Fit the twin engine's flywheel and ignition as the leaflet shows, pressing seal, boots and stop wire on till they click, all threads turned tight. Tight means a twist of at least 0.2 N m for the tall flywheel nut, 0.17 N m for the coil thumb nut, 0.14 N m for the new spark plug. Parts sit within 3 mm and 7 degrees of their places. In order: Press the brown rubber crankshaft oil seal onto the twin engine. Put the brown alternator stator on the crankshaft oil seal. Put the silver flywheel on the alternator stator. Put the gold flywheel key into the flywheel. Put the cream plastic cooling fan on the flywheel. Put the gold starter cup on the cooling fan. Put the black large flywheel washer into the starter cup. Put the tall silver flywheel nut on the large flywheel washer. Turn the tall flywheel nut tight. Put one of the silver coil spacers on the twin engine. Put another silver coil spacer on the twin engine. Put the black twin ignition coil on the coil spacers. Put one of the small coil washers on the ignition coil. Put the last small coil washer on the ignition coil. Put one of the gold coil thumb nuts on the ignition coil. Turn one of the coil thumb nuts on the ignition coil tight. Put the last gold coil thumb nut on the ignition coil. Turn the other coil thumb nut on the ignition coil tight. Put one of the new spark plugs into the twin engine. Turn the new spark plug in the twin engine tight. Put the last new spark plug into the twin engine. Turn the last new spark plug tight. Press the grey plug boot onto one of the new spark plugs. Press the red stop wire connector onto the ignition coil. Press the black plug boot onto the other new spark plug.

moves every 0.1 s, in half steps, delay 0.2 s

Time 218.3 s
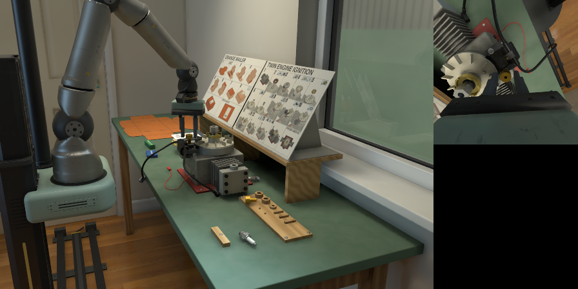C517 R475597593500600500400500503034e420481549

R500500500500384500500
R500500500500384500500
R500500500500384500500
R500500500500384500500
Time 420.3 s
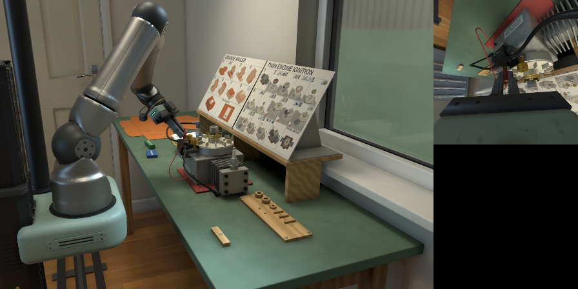C517 R471594583565571472540500592009e455498531

R500512500
R500514500
R500516500
R500516500
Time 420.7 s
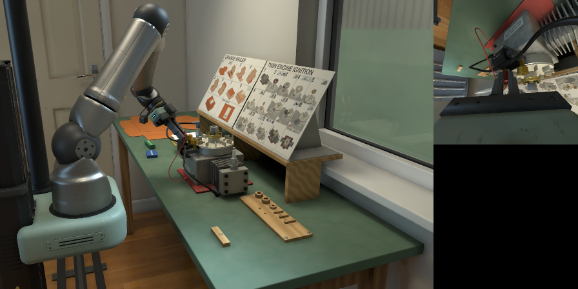C517 R472596584565571472540500592009e456500532

R500514500
hold
hold
R500504500
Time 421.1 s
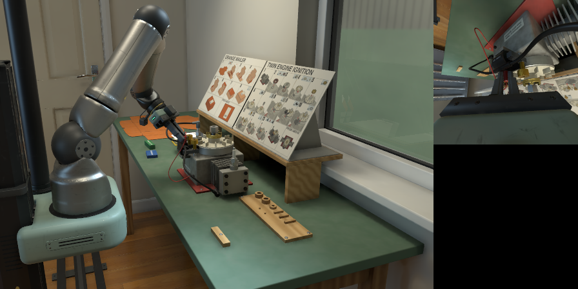C517 R472597584565570472540500592009e456500533

R500498500
hold
hold
hold
R500496500500500498511
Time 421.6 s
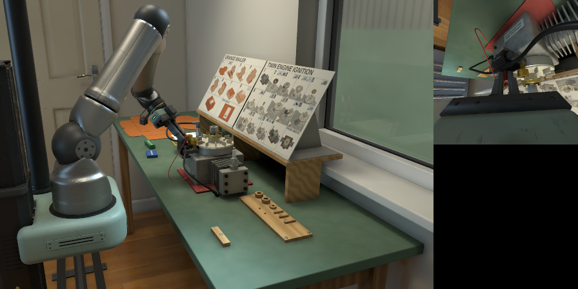C517 R472597584564571472540500592009e456500532

hold
R498498500500500500500
hold
R492492504
R476474510
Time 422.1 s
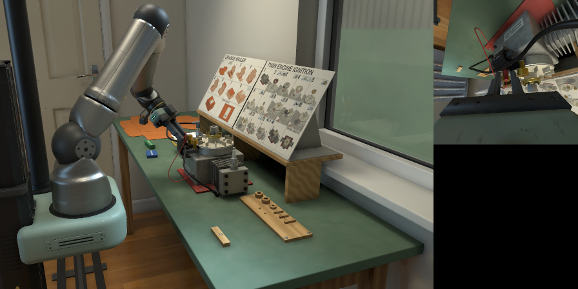C517 R471597584565571472540500592020e456500532

R476456504496498510500
R492444484490494526500
R518446458484490540500
R534458438482488552500e526472408
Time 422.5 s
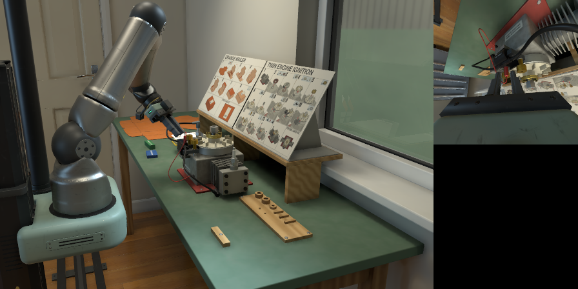C517 R468591585563572472539502592020e454497530

R544486426488492558500
R550522418496496558500
R552548418506498552500
R552558418520498546500
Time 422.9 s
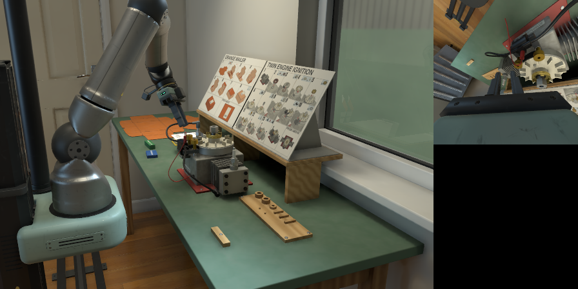C517 R474583572536587467527525593020e458491511

R552556422534498540500e532508384
R550552430544500534500e524516374
R550550436552500528500e530534358
R550546438560496524500e536560336
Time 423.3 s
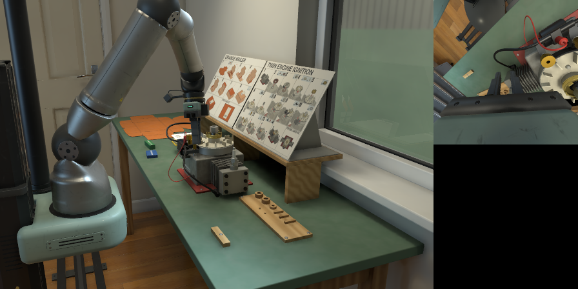C517 R485594555503598480516519597020e468493489

R550542442566492518500
R546538448568492514500
R542536452566492512500e516650326
R528538472550494508500
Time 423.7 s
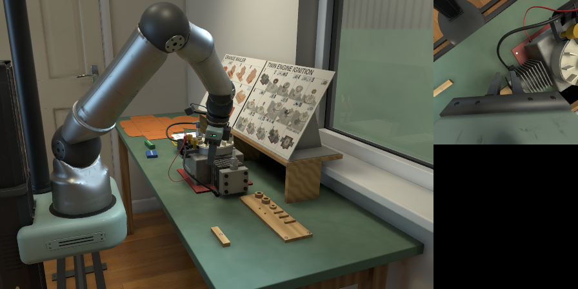C517 R496605542484596523512478597020e475506454

R508540502524496504500
R496532516508498502500
hold
hold
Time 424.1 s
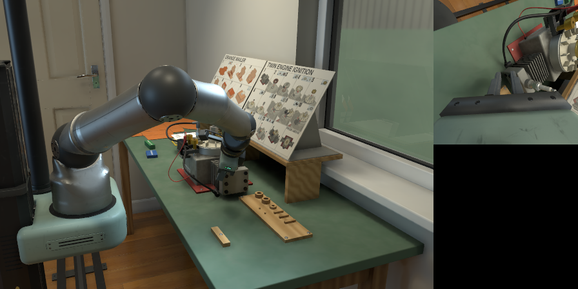C517 R502613536476580555511446583020e480532429

hold
R500502502498500500496
R496516512
R490532524500500498500
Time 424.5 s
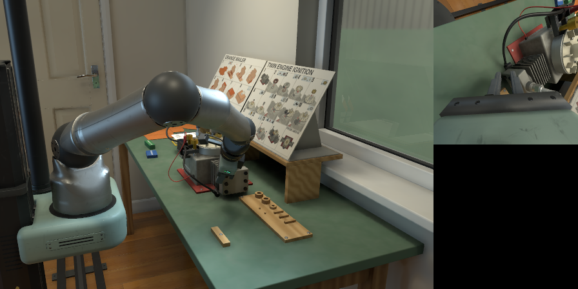C517 R502615537475579556511445583020e481534429

R486542528
R486544530
R486546532
R486544532498500498500
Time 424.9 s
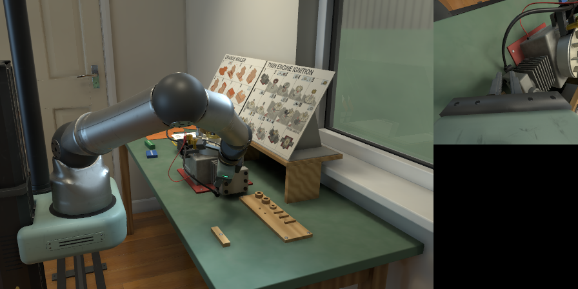C517 R500621541476580555510445583016e484535433

R488538526
R492528518
R496514510
R500504504
